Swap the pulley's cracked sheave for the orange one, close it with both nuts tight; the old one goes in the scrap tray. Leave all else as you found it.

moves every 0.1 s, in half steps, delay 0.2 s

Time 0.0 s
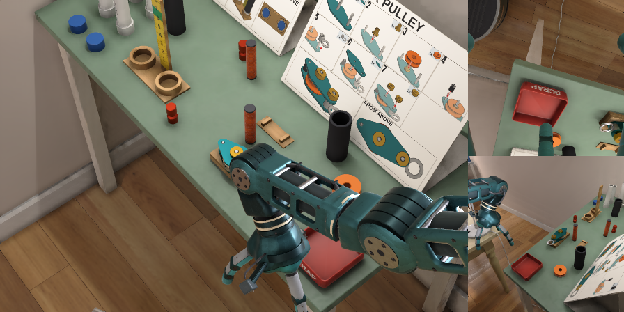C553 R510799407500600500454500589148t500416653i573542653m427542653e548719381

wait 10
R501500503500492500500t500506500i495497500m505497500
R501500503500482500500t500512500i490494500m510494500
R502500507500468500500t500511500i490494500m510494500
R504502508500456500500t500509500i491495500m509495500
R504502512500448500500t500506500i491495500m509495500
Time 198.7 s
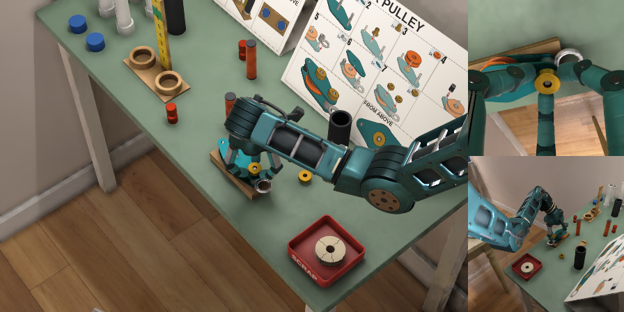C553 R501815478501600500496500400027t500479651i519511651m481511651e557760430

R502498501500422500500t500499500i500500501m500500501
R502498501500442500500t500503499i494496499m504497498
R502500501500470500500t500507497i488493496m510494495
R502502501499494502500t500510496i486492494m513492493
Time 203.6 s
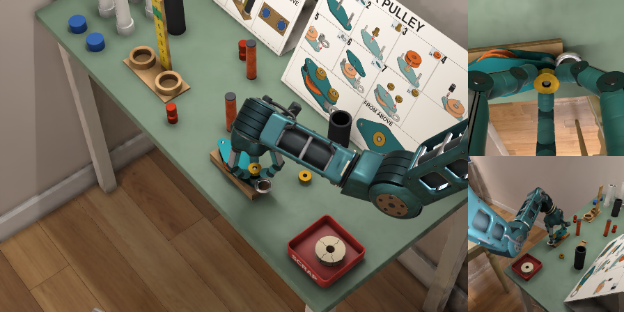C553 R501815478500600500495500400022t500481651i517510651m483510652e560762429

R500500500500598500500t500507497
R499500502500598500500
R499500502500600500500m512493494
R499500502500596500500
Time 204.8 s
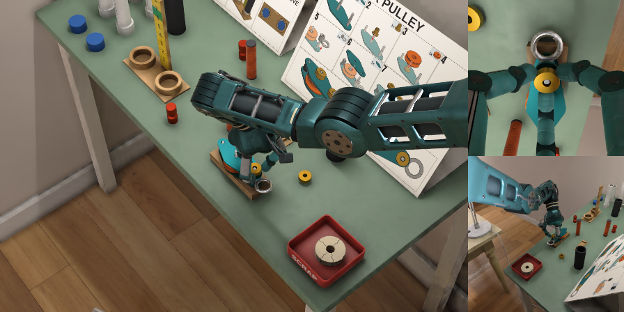C553 R501815478500600500402500479025t500480652i519511652m482510652e538740443

R501502498502404501500i501500499
R501500498500400500500
R501498498500400500500t500499500i501500500m498501500
R501500498500400500500t500498500
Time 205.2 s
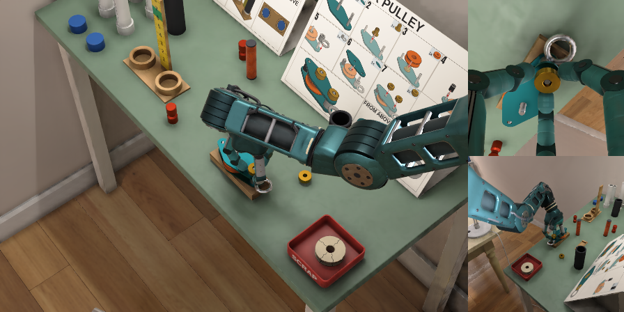C553 R501815478500600500432500427029t500478652i520512651m481511652e546751436

R501502498502402501500i501501501m498501500
R502500501502402501500t500501501i500500501m502499500
R502500501500402500500t500503501i498499501m504498500
R502500501500404500500i497498500
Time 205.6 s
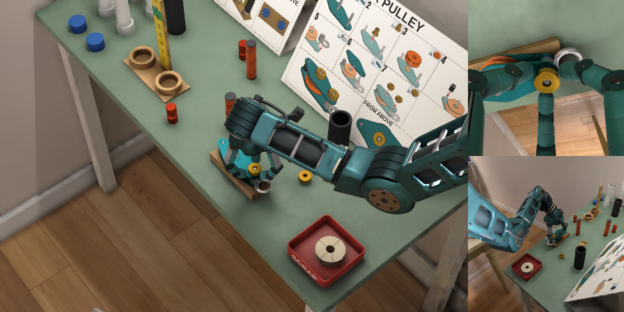C553 R501815478500600500496500400032t500476652i521512652m479512652e557760430

R502500501502420501500t500504500i496498500m503498500
R502500501502442501500t500502499i497499499m503499499
R503500500500470500500t500505498i494496497m507496497
R500500500500496500500t500508496i490494495m512493494
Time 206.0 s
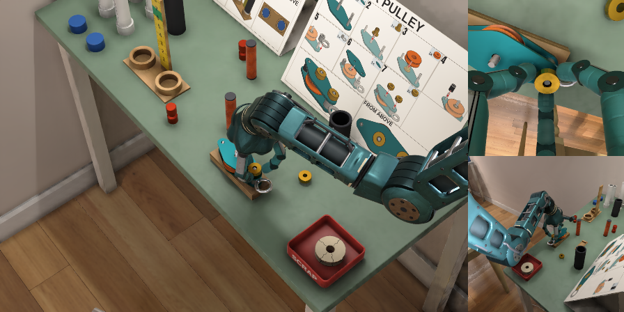C553 R501815478500600501554500416025t500480652i518511652m481511653e566764428

R500500500499522502500t500506497i492496496m509495495
R500500500500542500500
R500500500500566500500t500505498
R500500500500586500500
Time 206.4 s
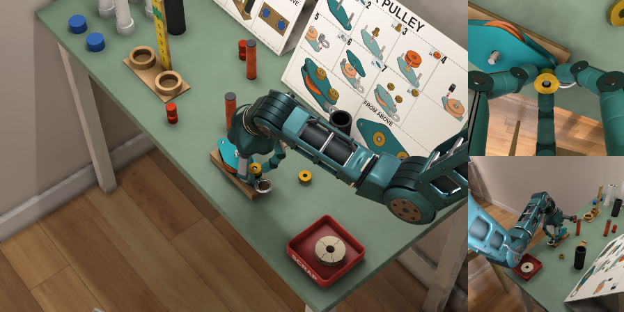C553 R501815478500600500553500415022t500481651i517510651m483510652e567765428

R500500500500598500500m509495496
R500500500500600500500t500507497i492495496m511494495
R500500500500600500500t500508496i490494495m512493494
R499500502500600500500
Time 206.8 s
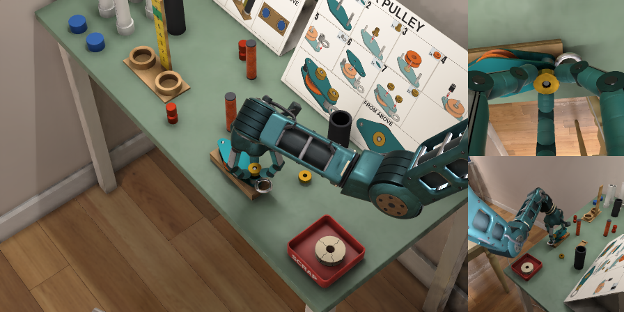C553 R501815478500600500495500400022t500481651i517510651m483510652e560762429

R499500502498600499500
R499500502498598499500m512493494
R499500502498598499500
R499500502500596500500
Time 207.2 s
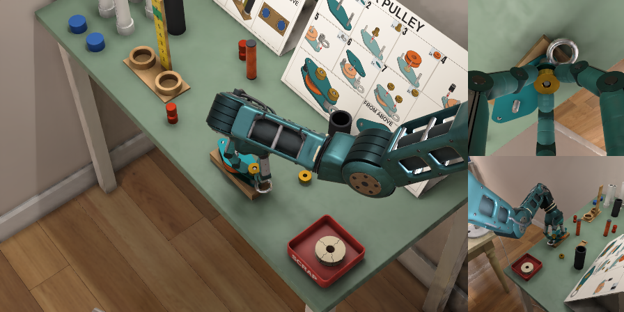C553 R501815478500600500431500428021t500482651i517510651m483510652e549754434

R499500502500580500500
R499498502500558500500
R499498502500532500500
hold
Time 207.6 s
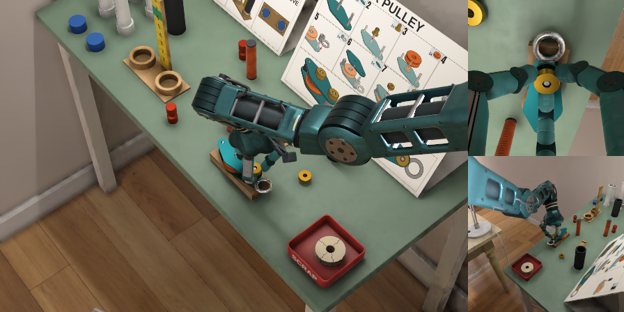C553 R501816478501600500402501480021t500482651i517510651m483510651e540742442

R499500502499502502500
hold
hold
R499500502500498500500t500506498i492495496m509495496
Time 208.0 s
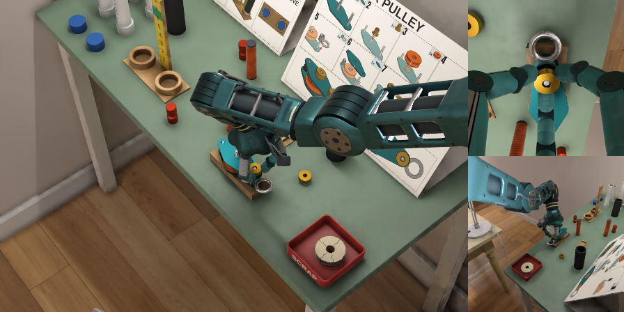C553 R501815478501600500401501490021t500482651i517510651m483510651e538739444

R499500502500492500500t500502499i497498499m503498499
R499500502500478500500t500499500i501500500m499500500
R499500502499458502500t500499500m499501500
R500500500499432502500t500498500i501501500m498501500
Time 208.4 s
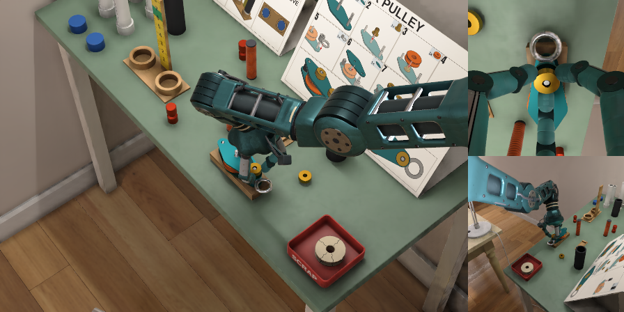C553 R501815478501600500401501486023t500481651i517510651m483510652e538739444

R500502500500412500500i501501500m498501500
R501502498501404498500m498501500
R501500498502402501500i500500499
R501500498502402501500
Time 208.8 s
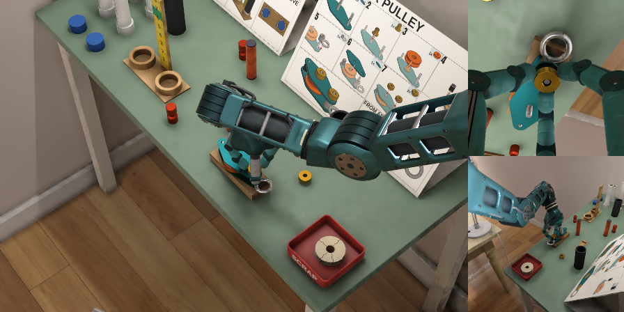C553 R501815478500600499420500440027t500479651i520511652m481511652e544748438

R501500498500402500500
R501500498500400500500
R502500501500400500500t500500501i500500502m501499501
R502502501502402501500t500503501i499499502m503498501
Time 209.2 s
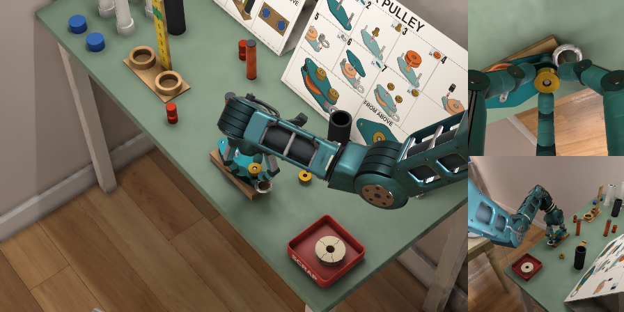C553 R501815478500600499478500402028t500479651i519511651m480511652e554758431

R502500501502406501500i498499501
R503500500502422501500t500501500i498499499m502499499
R502500501500442500500t500504498i494496497m506496497
R502502501500470500500t500508496i489494495m512493494
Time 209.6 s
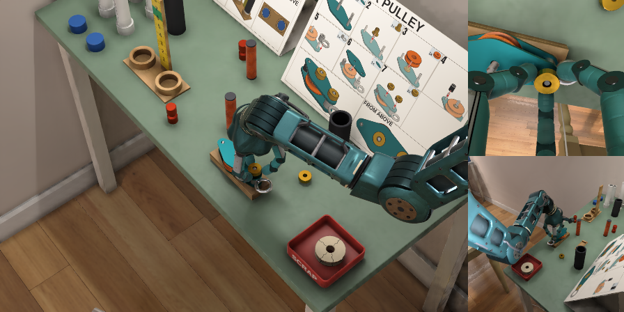C553 R501815478500600501545500411025t500480653i519511653m482511653e564764428

R500500500500496500500i489494495m512493494
R500500500500520500500t500505498i492496497m510494496
R500500500500542500500
R500500500499568502500m509495496
